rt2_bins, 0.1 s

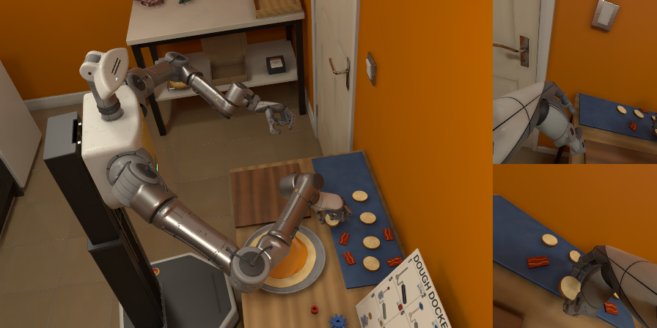R 661 -246 47, 7 -2 -100, 97 -21 8, 46, tips 13 16 134, 26 77 135, 7 78 135, -11 43 68. L 613 147 134, 16 -75 -64, -98 -21 0, 17, tips 16 -27 123, 18 -74 124, 7 -47 80, -11 -43 71. Base. Camera 295 -1196 1330, 8 71 -70, 97 -22 -12

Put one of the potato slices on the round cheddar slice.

0 110 123 129 129 130 131 179 128 128 128 128 128 128 128 128 128 128 128 128 128 128 128 128 128 128 213 128 128 128 128 128 128 128 128 128 128 128 128 128 128 128
